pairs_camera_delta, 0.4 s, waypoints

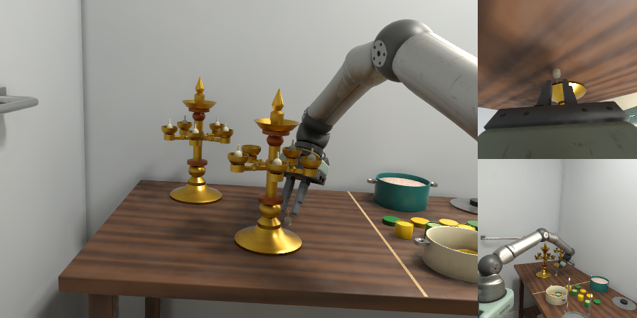R 115 111 1029, -33 92 -20, 81 17 -56, 20. Base. Camera 376, 5 -97 -23

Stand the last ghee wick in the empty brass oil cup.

position x=+0 y=+4 z=+1 rotation rx=+0.0 ry=+0.0 rz=+0.0 | base forward=+0 left=+0 turn_left=+0.0
